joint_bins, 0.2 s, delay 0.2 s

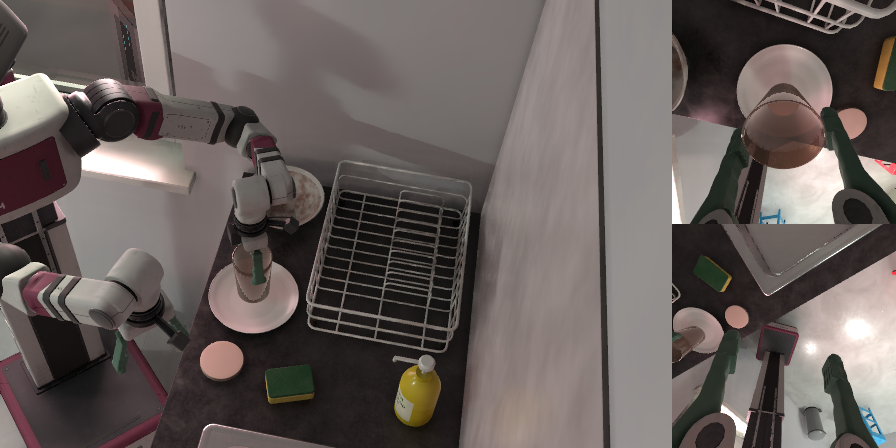R joints 95 -3 28 -160 115 -150, 526 57 341, 0 0 -100, 0 -100 0, 100. L joints 8 62 107 -115 105 -87, 337 364 146, 0 0 -100, 97 -25 0, 86. Torso joints 829. Camera 1255 -162 1594, -49 39 -78, 57 82 6

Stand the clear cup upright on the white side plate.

128 128 128 128 128 128 255 126 123 125 123 127 123 254 128
